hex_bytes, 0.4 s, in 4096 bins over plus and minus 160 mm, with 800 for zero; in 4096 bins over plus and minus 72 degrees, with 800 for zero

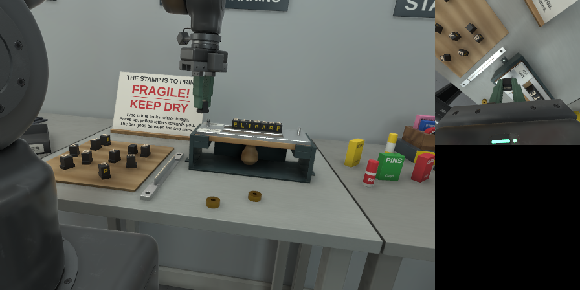R -30 103 645, -1 100 0, 67 1 74, 18. Base. Camera 251, 2 31 95, 100 -6 0

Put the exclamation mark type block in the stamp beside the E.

654A408428027F84E0E39800800800
